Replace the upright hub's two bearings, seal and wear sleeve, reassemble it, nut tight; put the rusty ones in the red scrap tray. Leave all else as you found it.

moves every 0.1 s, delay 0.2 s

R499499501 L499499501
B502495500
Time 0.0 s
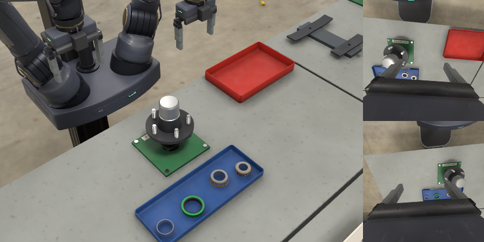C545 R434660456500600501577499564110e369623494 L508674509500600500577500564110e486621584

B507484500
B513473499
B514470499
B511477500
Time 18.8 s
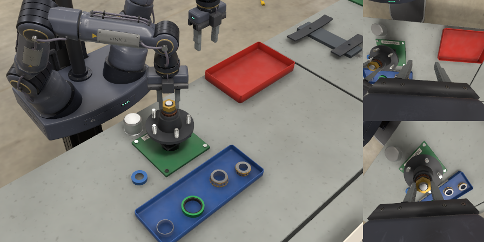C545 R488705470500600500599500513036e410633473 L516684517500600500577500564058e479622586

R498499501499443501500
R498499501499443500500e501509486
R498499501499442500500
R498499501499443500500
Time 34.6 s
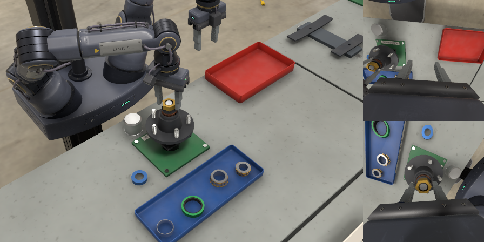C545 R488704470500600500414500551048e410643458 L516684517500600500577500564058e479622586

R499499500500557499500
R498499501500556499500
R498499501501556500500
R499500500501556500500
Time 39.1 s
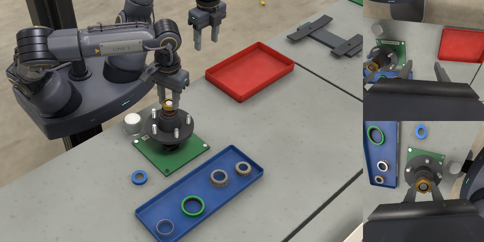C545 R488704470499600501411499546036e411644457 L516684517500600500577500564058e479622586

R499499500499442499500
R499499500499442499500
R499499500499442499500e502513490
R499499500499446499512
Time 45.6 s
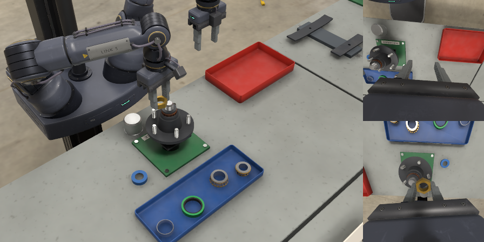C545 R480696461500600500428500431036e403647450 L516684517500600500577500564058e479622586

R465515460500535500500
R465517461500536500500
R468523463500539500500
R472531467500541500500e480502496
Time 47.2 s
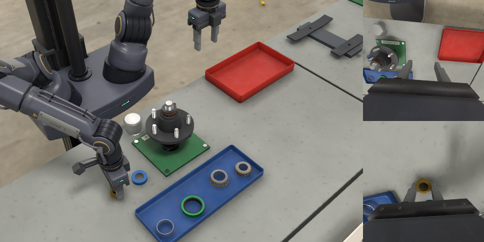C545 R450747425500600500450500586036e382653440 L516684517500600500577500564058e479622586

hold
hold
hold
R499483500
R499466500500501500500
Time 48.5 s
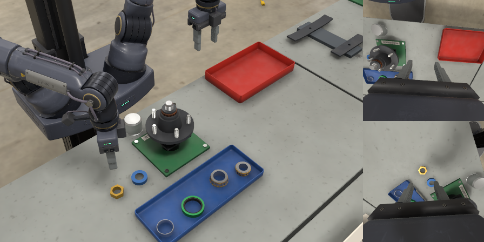C545 R452709428500600500488500599054e378639452 L516684517500600500577500564058e479622586

R530478537500528500500
R532487540500525500500
R533492543500524499500
R534493542500523499500
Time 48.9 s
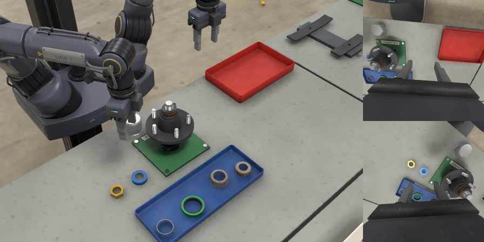C545 R463696441500600500530500595054e385635458 L516684517500600500577500564058e479622586

R533494541500523500500
R532495541500522500500e532503510
R528501536500519499500
R523509530501517499500
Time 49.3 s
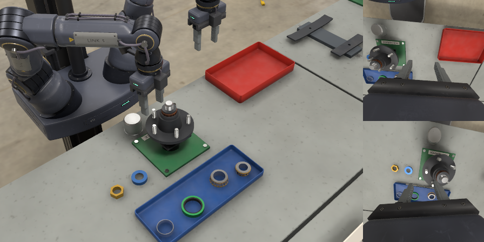C545 R479693460499600500561501579054e399634463 L516684517500600500577500564058e479622586

R513518517501510499500
R505523507500504499500
R500526502
R499523500500500500460
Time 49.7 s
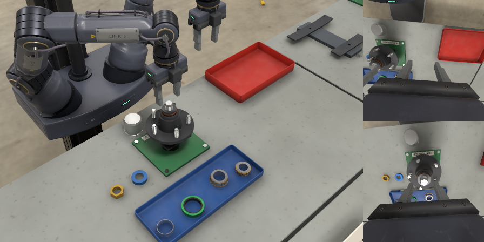C545 R488699470500600500576500565054e409636467 L516684517500600500577500564058e479622586

R499512500500500500460
R499503500500500499460
hold
R498499501500500500460
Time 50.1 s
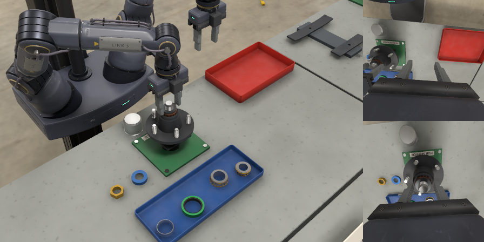C545 R488707470500600500577500564047e410637465 L516684517500600500577500564058e479622586

hold
hold
R499499500
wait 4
R499484500
R497469498
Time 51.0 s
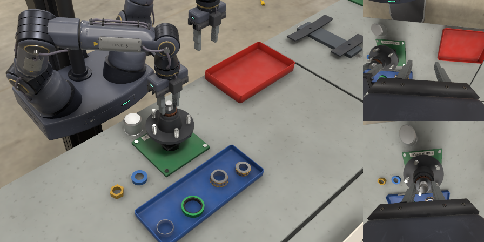C545 R488707470500600500577500564041e410637465 L516684517500600500577500564058e479622586

R488469489
R477479477
R470492468
R465504463e469498488
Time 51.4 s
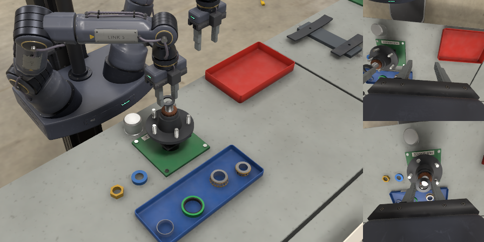C545 R486697468500600500577500564041e407635467 L516684517500600500577500564058e479622586

R464510462e469499488
R464510461
R464509463
R464510463
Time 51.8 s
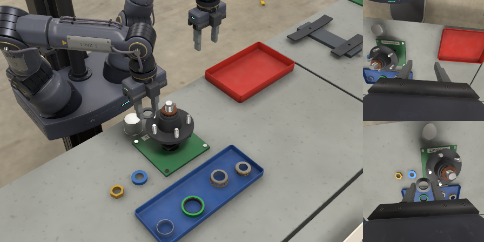C545 R472698453500600500577500564041e394633462 L516684517500600500577500564058e479622586

R464510461
R465510462 L497499498500501500500
R465511463 L490501486500505500500
R465515463 L482502472500509500500
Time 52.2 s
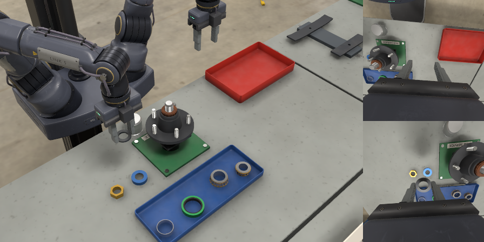C545 R456702436500600500577500564041e382632461 L516684517500600500577500564058e479622586

R468524466 L475503461500513500500
R473531471e491510487 L472503456499514500500
R479539478 L471503453499515500500
R485546486 L471504454500515500500
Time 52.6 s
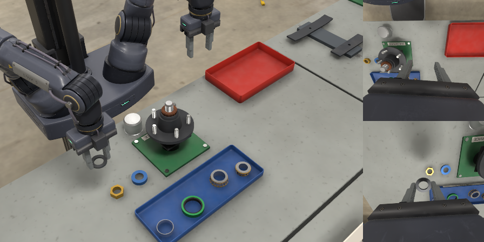C545 R441710420500600500577499564041e375634459 L509685506500600501584500554058e480622579

R492550492 L471504454500515500500
R497548498 L473505457499514500500
R499541501 L475510461499512500500
R500530501 L480516469499510500500
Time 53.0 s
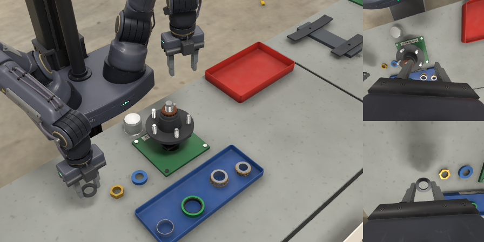C545 R435730412500600500577500564041e374639452 L497686485500600501594500533058e482623562

R500523501500499500500 L488522481499507500500
R500517501 L495523493
R500509502 L499514500
R500502502499500500513
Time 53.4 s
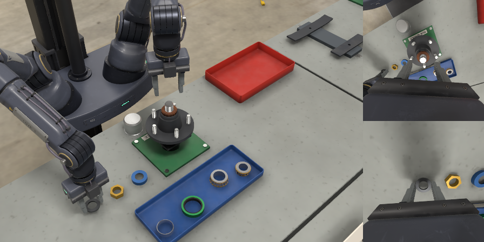C545 R434745412500600500576500564041e377644447 L488694471500600500598500518058e482626549

L500499502
hold
hold
hold
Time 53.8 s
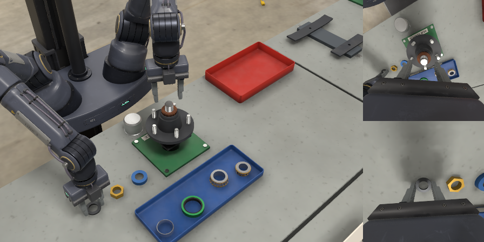C545 R434748412500600500576500565046e378645446 L487697471500600500598500518058e482626548

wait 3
R501498501 L501500502
hold
hold
L500499501
hold
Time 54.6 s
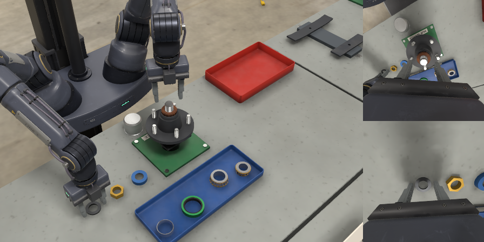C545 R435748412500600500576500565054e378645446 L488697471500600500598500518058e482626548

L500501501
L500511501
L500521500
L501525500
L501523500
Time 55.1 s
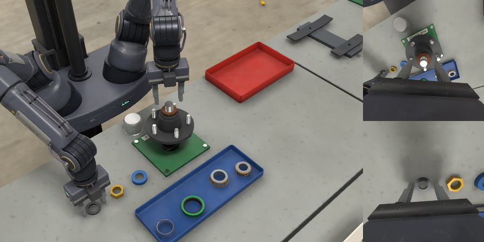C545 R435748412500600500576500565054e378645446 L488701471500600500598500518058e482626548

L500513500
hold
hold
L500499502500500500460
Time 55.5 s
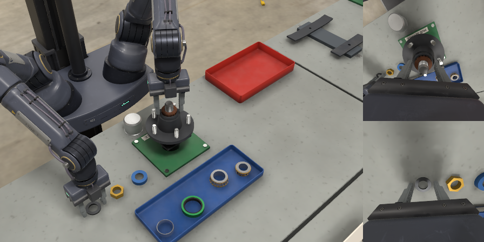C545 R435748412500600500576500565054e378645446 L488709470500600500598500518058e483628545

L500499502500500500460
L500499501500500500460
hold
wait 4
L500500502500500500460
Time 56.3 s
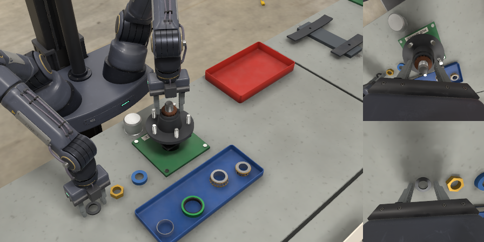C545 R435748412500600500576500565054e378645446 L488709470500600500598500518058e483628545

L500500502500500500490
L500500502500500500490
L500500502500500500490
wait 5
L500499502500481500500
L500497502500462500500
L500496501500453500500
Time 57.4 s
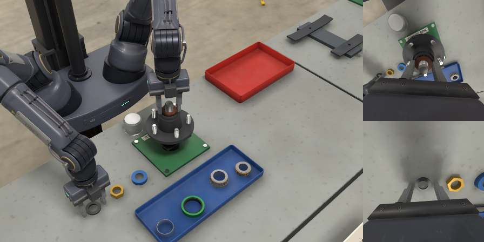C545 R435748412500600500576500565054e378645446 L488709470500600500598500518045e483628545

L500495501500449500500
L500494501500447500500
L500493501500448500500
L500493501500447500500
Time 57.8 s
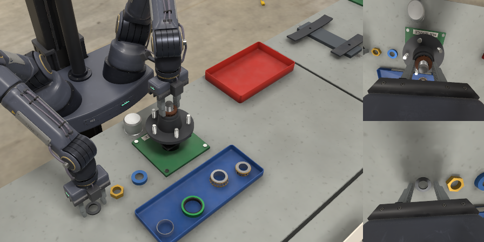C545 R435748412500600500576500565054e378645446 L488708470500600500567500575045e479627545

L499493501500448499500
L499492501500448499500
L499492501499447500500
L500493501499448500500
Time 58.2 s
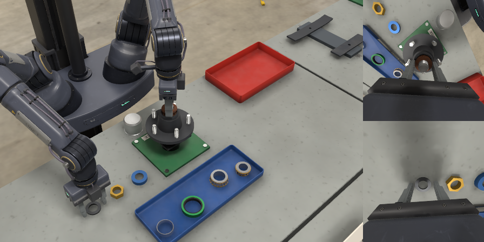C545 R435748412500600500576500565054e378645446 L488707470500600500494500600045e474625544

R500497502501501500500 L500493501500447500500
R500485504502503501500 L500493501500447500500
R500472507504506503540e498494505 L500491501500450500500
R501469517509513507540e504497503 L499481501500461500500
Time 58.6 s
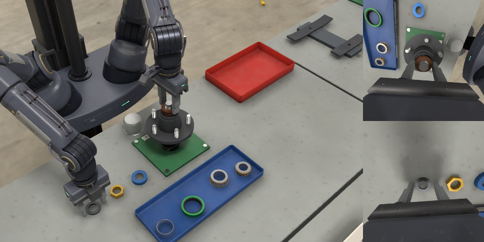C545 R435747412500600500577500564054e378645446 L488705470500600500424500565045e469624543

R502474526515520510540 L501472503500475500500
R505478531519523510540 L508469514500488500500
R505481532521524509500 L515472526500498500500
R506482532521524507500 L522487537500502500500
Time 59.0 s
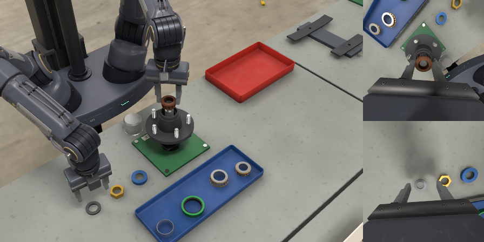C545 R435735419492599515588500548075e380643448 L488698470500600499401500512045e464623544

R507482531521524505500 L526503544501503500500
R508482531522524503500 L529509548501504500500
R509484530522523501500 L529509547500504500500
R511487528522524498500 L528508547500503499500
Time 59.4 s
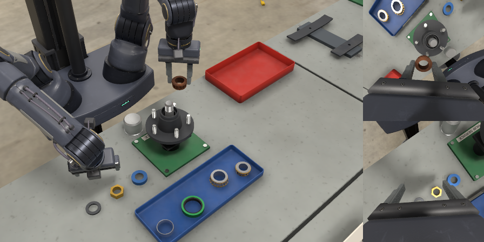C545 R438727433494587548599500513101e382646446 L497692485500600500401500511045e468620557

R513489525521524496500 L528508546500503499500
R516492523521524494500 L528508547500503500500
R518496522521524493500 L529508548500503500500
R519501520520524491500 L529509547500503500500
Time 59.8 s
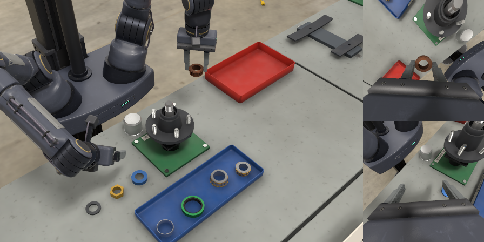C545 R443721444518567572597500477101e377647445 L510696505500600499401500517045e473620572

R520504517519524489500e478515490 L528509547501503500500
R522508514518524486500 L528510547501503500500
R523512512516524485500 L527511545500504499500
R526515512515524484500 L526518543500504499500
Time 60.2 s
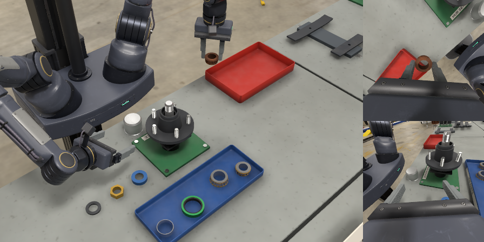C545 R452721453552538576582500443101e369651442 L524701526500600500402500521045e476621585

R529516513512522484500 L524526539500503500500
R533512516508516489500 L520536532500504500500
R536506520504509494500 L514544524500504499500
R537502522 L509549515500504499500
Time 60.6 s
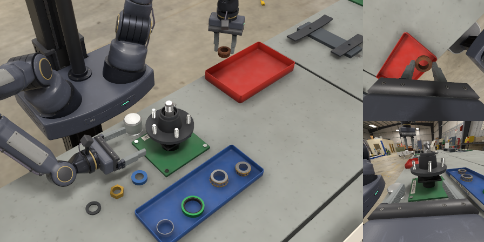C545 R464728458582507557557500418101e361668433 L535709544500600500404500527045e477622588

R536500523 L504551508500503500500e520505457
R529500519499500499500 L501541503500502500500
R522500515 L500531502
R517499512 L499523501500501500500
